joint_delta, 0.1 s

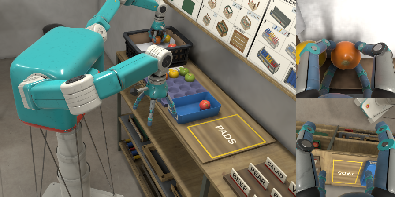R joints 111 57 -84 96 -64 92 151, 449 -178 285, 0 0 -100, 0 100 0, 126, tips 0 -73 123, 72 0 123, 0 72 123, -72 0 123. L joints 36 111 -71 66 -62 70 -134, 240 788 108, -6 8 -100, -13 -99 -7, 50, tips 0 31 123, 32 0 123, 0 -32 123, -32 0 123. Torso joints 454. Base. Camera 640 -1132 1011, -18 80 -57, 97 25 4

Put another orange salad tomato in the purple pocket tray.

R500501500501500500500500m500500500 L503506504504498507502483t500490496i487500496m500514496r513500496 B500500500
